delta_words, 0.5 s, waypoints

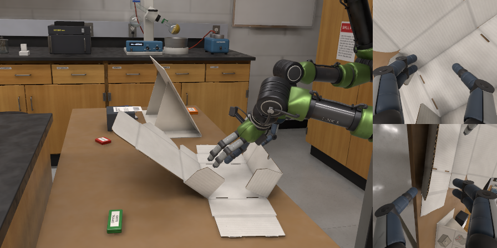R 232 382 1140, -65 71 -28, -65 -71 -29, 70, tips 0 -44 145, 12 43 147, -12 43 147. L 108 382 933, -63 77 10, 51 31 80, 70, tips 0 44 146, 12 -43 147, -12 -43 147. Base. Camera 464, 1 29 96, 100 -3 0

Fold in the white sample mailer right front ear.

R left 10 down 13 near 4 tipaway 0 open 1t500500500i500500501m500500500 L right 12 down 29 away 30 tipaway 9 ccw 34 tipright 21 open 1t500500500i500500500m500500500 B500500500
